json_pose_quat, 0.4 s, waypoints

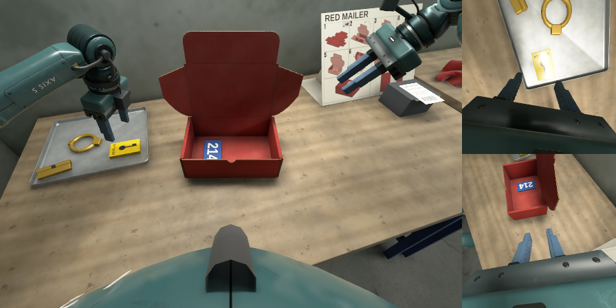R 567 -266 1003, 8 61 -78, 99 0 10, 30. L 541 296 892, 4 17 -98, 98 -18 0, 65. Base. Head 0 48. Camera 108 0 1265, 67 0 -74, 0 -100 0
{"right": {"position": [0.567, -0.266, 1.003], "rotation": [0.195, -0.656, -0.680, -0.264], "gripper": 0.030}, "left": {"position": [0.541, 0.296, 0.892], "rotation": [0.054, -0.766, -0.637, -0.069], "gripper": 0.065}, "base": [0.000, 0.000, 0.000], "head": [-0.001, 0.837]}

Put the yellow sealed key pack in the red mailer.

{"left": {"position": [0.558, 0.315, 0.877], "rotation": [0.068, -0.600, -0.795, -0.054]}, "head": [0.000, 0.836]}
